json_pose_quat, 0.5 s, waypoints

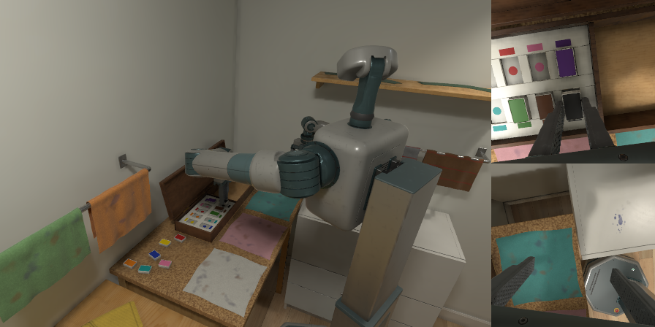R 484 -359 215, 0 0 -100, -99 -14 0, 128. L 674 26 77, -1 0 -100, 44 -90 0, 29. Base. Camera -319 782 910, 66 -60 -44, -65 -75 4
{"right": {"position": [0.484, -0.359, 0.215], "rotation": [0.002, -0.754, 0.657, -0.001], "gripper": 0.128}, "left": {"position": [0.674, 0.026, 0.077], "rotation": [0.001, -0.975, -0.223, 0.003], "gripper": 0.029}, "base": [0.000, 0.000, 0.000]}

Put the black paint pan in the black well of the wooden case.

{"left": {"position": [0.674, 0.027, 0.068], "rotation": [-0.001, -0.974, -0.228, -0.002], "gripper": 0.027}}
